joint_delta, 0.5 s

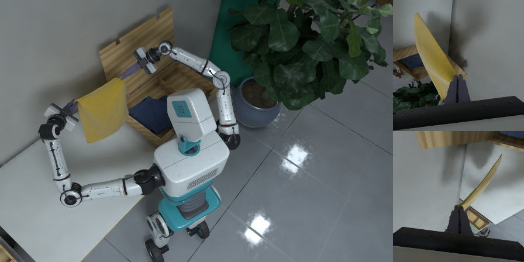R joints 140 10 -117 59 -13 59 97, 533 105 1360, 22 76 -61, -77 -24 -59, 3. L joints 69 71 -15 93 106 -83 136, 512 362 1320, 71 -58 -41, 71 55 45, 3. Torso joints 377. Base. Camera -505 532 2528, 42 -40 -82, -54 -83 13

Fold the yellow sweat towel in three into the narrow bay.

R524511482507490502530497 L707393365499309365522497 B500500500
